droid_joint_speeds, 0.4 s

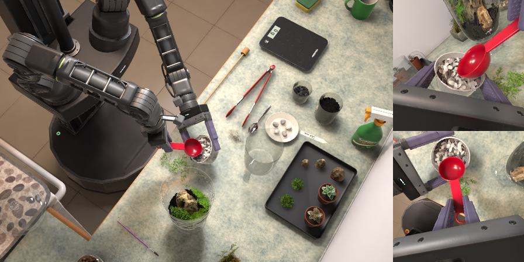R joints -24 19 -16 89 -12 65 152, 560 -158 1061, 17 10 -98, 64 -76 4, 21. L joints -38 41 -23 113 158 37 -33, 653 -91 995, 77 -55 -31, -60 -49 -63, 87. Torso joints 537. Camera 959 -575 2375, -24 35 -91, 83 56 -1

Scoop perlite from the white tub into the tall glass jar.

[0.00, 0.19, 0.01, -0.18, 0.01, 0.09, 0.02, 1.00, 0.00, -0.01, 0.00, 0.02, 0.00, 0.00, 0.00, 0.29, 0.000]
